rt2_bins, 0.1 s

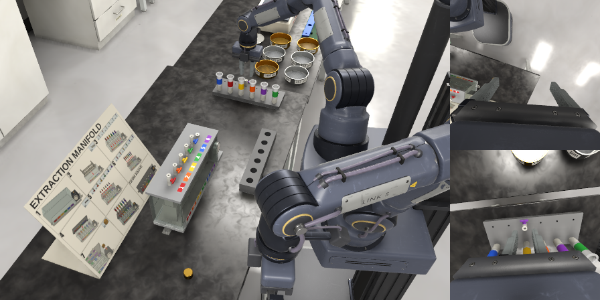R 358 -641 89, -1 1 -100, -96 28 1, 29. L 281 448 432, 0 0 -100, 0 100 0, 110. Base. Camera 334 807 1115, 5 -70 -71, -100 -8 0

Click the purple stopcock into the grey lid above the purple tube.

0 128 127 126 128 128 128 188 128 128 128 128 128 128 0 128 128 128
